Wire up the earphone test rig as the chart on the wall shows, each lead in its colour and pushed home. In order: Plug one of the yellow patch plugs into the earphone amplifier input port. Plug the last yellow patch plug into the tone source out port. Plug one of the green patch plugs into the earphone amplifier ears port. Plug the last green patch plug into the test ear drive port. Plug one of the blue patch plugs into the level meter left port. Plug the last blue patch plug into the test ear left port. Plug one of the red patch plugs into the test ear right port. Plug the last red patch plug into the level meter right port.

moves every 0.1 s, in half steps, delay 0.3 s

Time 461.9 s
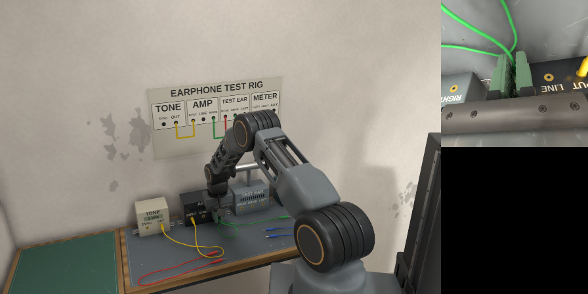C522 R496682513497600507405500469008e526574452

hold
hold
R503498497
R504484489
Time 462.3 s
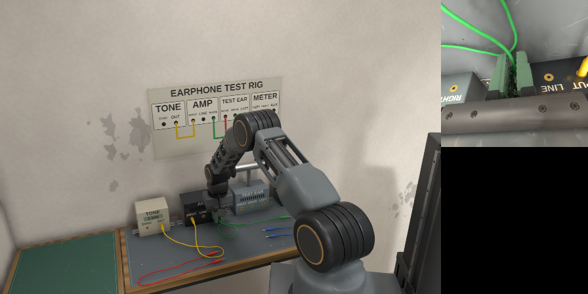C522 R496682513497600508405500468014e526574452

R508464483500502500521
R522448481500514500500
R539444484498528501500
R557452494498546501500
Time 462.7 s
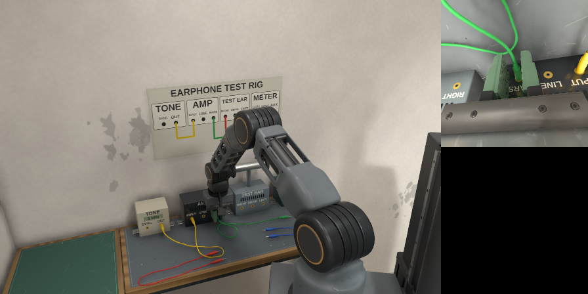C522 R497679512497600508405500469023e527572451

R570466503500560500500
R576482511500562500500
R578494517498560501500
R585500522498560501500
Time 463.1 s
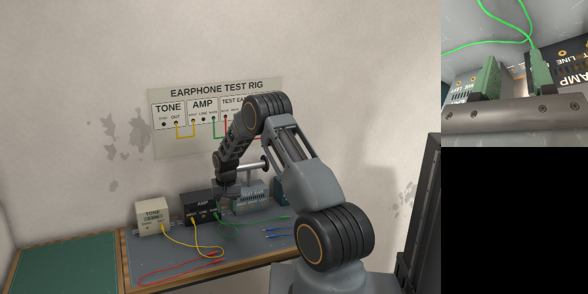C522 R506668510499600508400499495040e532561447

R591502526500564500500
R591502526500564500500
R583502523500558500500
R573504519500550500500
